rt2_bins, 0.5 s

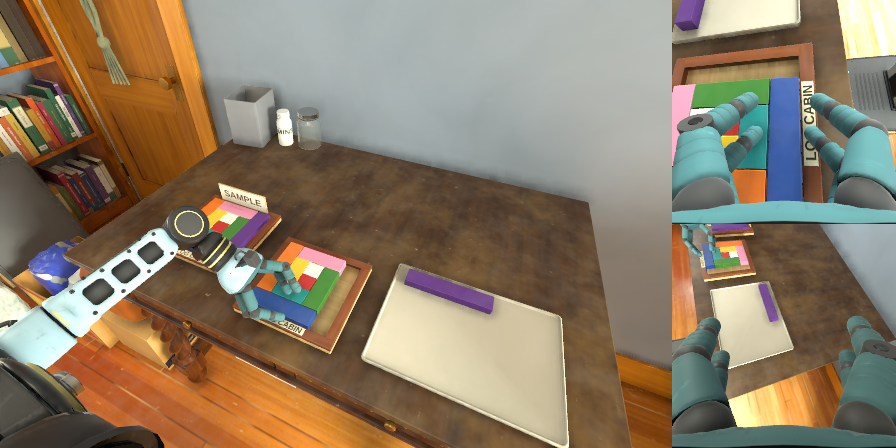R 535 -283 344, 32 73 -60, 94 -30 14, 112, tips 19 -66 131, 19 66 131, -19 66 131, -19 -66 131. L 406 287 53, 13 -72 -68, -99 -2 -17, 46, tips 19 31 131, 19 -31 131, -19 -30 131, -19 29 131. Base. Camera 128 37 582, 66 32 -67, 44 -90 0

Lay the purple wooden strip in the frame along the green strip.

0 128 128 128 128 128 128 0 128 128 128 128 128 128 128 128 128 128 128 128 149 100 164 128 132 128 155 128 127 128 128 129 128 128 128 128 128 128 128 128 128 128
